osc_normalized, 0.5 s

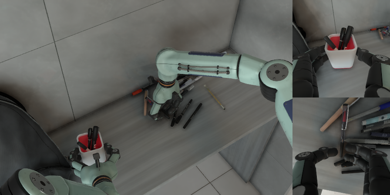R 730 -210 13, -1 2 -100, 20 -98 -2, 17, tips 0 -21 158, 15 19 160, -15 19 160. L 692 121 72, 89 -22 -41, -24 -97 0, 77, tips 0 51 176, 15 -49 178, -15 -49 178. Camera 61 307 1105, 54 -35 -76, -54 -84 0

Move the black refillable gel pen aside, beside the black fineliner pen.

[0.003, 0.001, -0.035, 0.000, 0.000, 0.000, 0.81, 0.000, 0.014, 0.005, 0.000, -0.012, 0.000, 0.000, -0.012, -0.001, 0.000, 0.000, 0.000, 0.000, 0.000, 0.000, 0.18, 0.000, 0.000, 0.000, 0.000, 0.000, 0.000, 0.000, 0.000, 0.000]
